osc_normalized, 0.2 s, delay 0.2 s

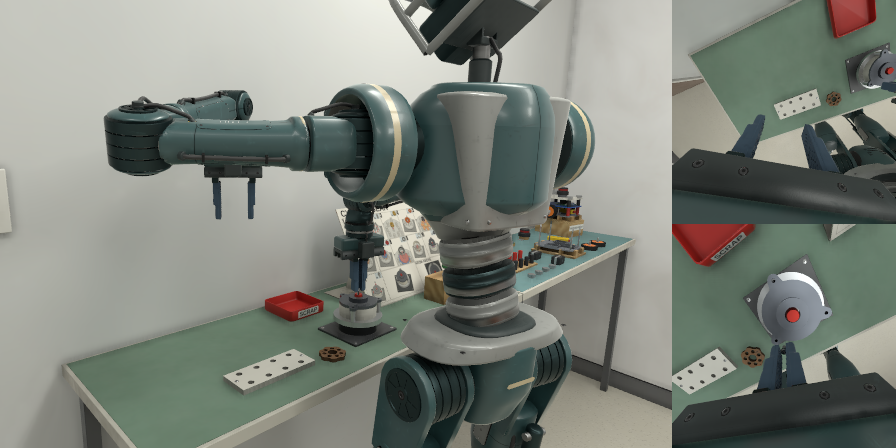R 331 37 132, -2 -1 -100, -6 -100 1, 8. L 341 331 325, 0 0 -100, -34 -94 0, 52. Base. Camera -599 629 503, 85 -48 -20, -49 -87 2

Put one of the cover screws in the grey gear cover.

[0.000, 0.002, -0.037, -0.012, 0.005, 0.010, 1.00, 0.000, 0.000, 0.000, 0.000, 0.000, 0.000, 0.05, 0.000, 0.000, 0.000]
